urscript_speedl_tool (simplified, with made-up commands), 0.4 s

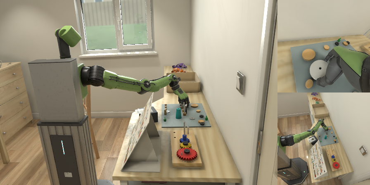R 304 699 1694, 9 97 23, 59 13 -80, 40, tips 15 9 125, 15 85 125, 7 44 69, -10 40 61. Base. Camera 737, -2 32 95, 100 6 0

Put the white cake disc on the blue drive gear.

speedl(in_tool([0.008, -0.005, -0.036, -0.01, 0.01, 0.04]), a=5)
rq_move(188)
set_thumb([0.000, 0.000, 0.000])
set_index([0.000, 0.000, 0.000])
set_middle([0.000, 0.000, -0.008])
set_ring([0.000, 0.003, -0.006])
set_base([0.000, 0.000, 0.000])
